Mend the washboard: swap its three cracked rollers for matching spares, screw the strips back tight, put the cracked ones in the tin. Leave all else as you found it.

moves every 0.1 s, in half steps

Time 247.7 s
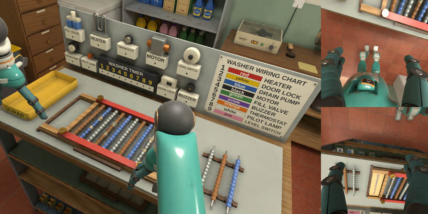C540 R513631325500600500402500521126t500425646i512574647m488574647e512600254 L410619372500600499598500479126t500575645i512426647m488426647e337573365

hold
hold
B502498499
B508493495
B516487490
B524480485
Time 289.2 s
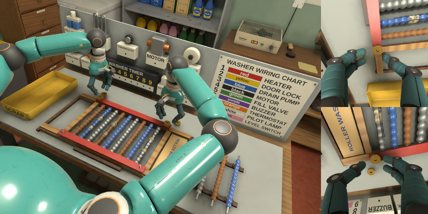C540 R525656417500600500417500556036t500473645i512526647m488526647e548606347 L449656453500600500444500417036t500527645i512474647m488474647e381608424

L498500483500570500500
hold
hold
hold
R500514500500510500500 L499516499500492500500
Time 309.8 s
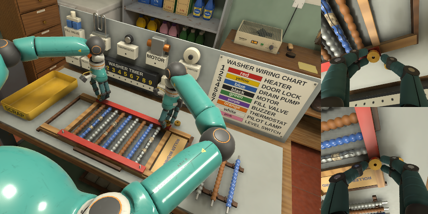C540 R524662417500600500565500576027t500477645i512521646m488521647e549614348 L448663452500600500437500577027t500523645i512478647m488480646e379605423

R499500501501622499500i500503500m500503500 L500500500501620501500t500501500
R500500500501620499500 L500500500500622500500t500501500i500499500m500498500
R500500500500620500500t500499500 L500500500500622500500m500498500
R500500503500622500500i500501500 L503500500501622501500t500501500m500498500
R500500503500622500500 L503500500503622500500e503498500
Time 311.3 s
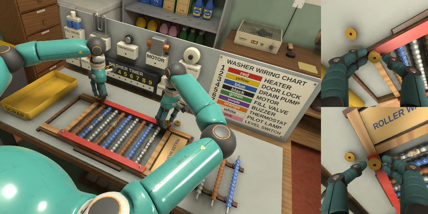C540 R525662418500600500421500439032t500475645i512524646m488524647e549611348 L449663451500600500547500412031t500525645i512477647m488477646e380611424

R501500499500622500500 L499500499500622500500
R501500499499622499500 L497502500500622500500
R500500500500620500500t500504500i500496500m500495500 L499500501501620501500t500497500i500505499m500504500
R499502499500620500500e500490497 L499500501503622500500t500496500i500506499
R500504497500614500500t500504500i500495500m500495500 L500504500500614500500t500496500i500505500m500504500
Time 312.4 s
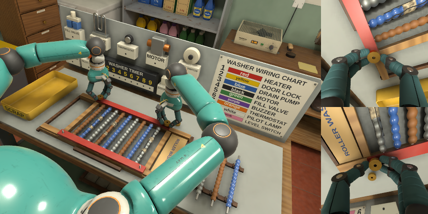C540 R525663418500600500422500562019t500481645i512518646m488517647e549609347 L448663451500600500425500434020t500520645i512482647m488482646e379613425

R500500500500450500500 L500500500500450500500t500491497i500508498m500507498
R500500500500406500500t500508497i500493498m500492498 L501500499500406500500e499490499
R500500500500384500500 L501498499500384500500
R500500500500380500500 L500498500499380499500
R499500501500378500500t500509497m500492497 L501500501499378499500
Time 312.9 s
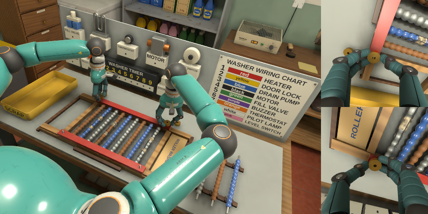C540 R525663418500600500401500488018t500481645i512517646m488516647e549611348 L449663451500600500495500400018t500519645i512484646m488483646e379612425

R499500501500378500500m500493497 L501500501500378500500t500491497
R499500501499378501500 L501500501500378500500t500490497
R499500501499378501500e499498501 L501500501499378499500t500489496i500508497m500507497e501490499
R499500501500378500500t500511496i500493497m500492497 L501500501499378499500t500488495i500509497m500508497
R497498500500378500500t500512495i500492497m500491497 L500500503499378499500
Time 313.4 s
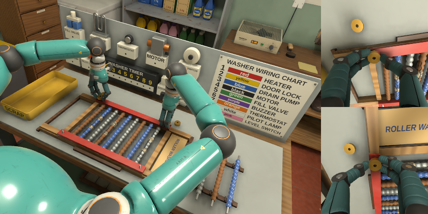C540 R525663418500600500468500405018t500481645i512516646m488516646e549611348 L449663451500600500587500452018t500519645i512484646m488484646e379610424

R499500499500378500500t500509497i500494498m500493498 L500498503500378500500
R499500499501378501500 L500498503499378501500
R499498499500378500500t500511496i500493498m500492497 L500498503499378499500
R499500499500378500500t500512495i500492497m500491497 L500500503499378499500
R499500499499378501500t500513495 L499500501500378500500e500484497
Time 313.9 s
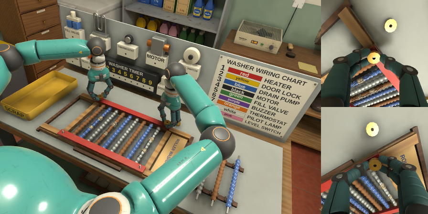C540 R524663418500600500571500430017t500482645i512516646m488516647e549613348 L449663451500600500582500557017t500518645i512484646m488483646e380609424

R499500499499380501500i500491497 L499498501500378500500
R499500499500378500500 L497498503500378500500
R500500497500378500500t500510496i500493497m500492497 L497500503499378499500
R500500497500378500500t500508497i500494498m500493498 L499500501499378499500
R500500497500380500500t500509497i500493498 L497498500499378499500
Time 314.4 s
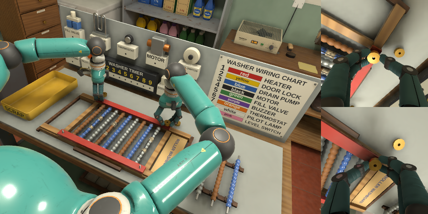C540 R524663418500600500598500522017t500482645i512517646m488516647e549614348 L449663452500600500495500600017t500518644i512484646m488483646e379606424

R501500499499378501500t500511496i500492497m500491497 L497498500500378500500
R501500499499378501500t500512495i500491497m500490496 L497500500499378501500
R501500499500378500500t500511496i500492497 L497500500497378500500
R501498499500386500500t500512495i500491497 L500498500499386499500e501486499
R501494499500428500500e500492500 L500494500500428500500
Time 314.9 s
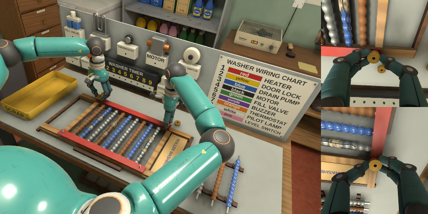C540 R524663417500600500514500599017t500482645i512517646m488516647e549616348 L448663451500600500405500531017t500518644i512484646m488483646e379604423

R500490500 L500492500
R500492500500496500500t500511496 L500492500500496500500
Rt500507497i500494498m500493497
hold
hold
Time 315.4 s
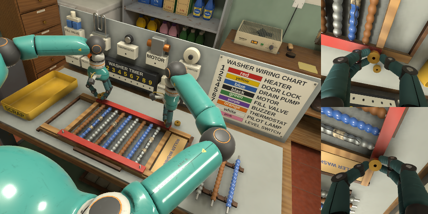C540 R524661417500600500502500600018t500482645i512517646m488516646e549614348 L448662451500600500402500519017t500518644i512484646m488483646e379603423

Rm500493498
hold
R500496500 L500496500
R500480500500502500500 L500480500500504500500
R500464506500506500500 L504464504500510500500
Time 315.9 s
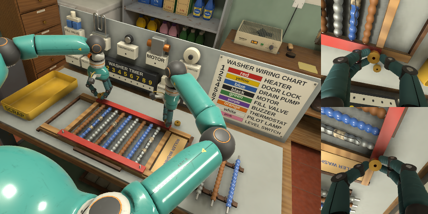C540 R524660417500600500503500600018t500482645i512517646m488516646e549613348 L448660452500600500402500521017t500518644i512484646m488483646e380603423

R501464528500514500500 L520464517500526500500
R501476552500524500500 L538476533500544500500
R503492564500528500500 L549492543501552501500
R503506564500528500500t500509497 L549506543501552501500
R503524551500528500500 L538524533501550499500
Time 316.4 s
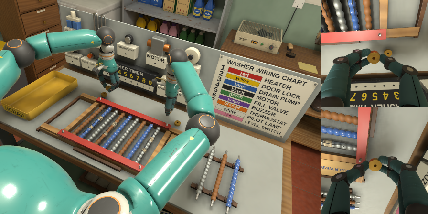C540 R525655428500600500520500598018t500482645i512517646m488516646e539611358 L456655459500600499414500551017t500518644i512484646m488483646e394603422

R501540537501526499500t500510497i500493498m500491497 L527540524501548499500
R500550524501524499500t500509497m500492497 L516550515501544499500
R501552513500520500500t500508498i500494498m500493498 L509552508501538501500
R501544504500512500500 L504544504501522501500
R500538500 L501536501501508499500
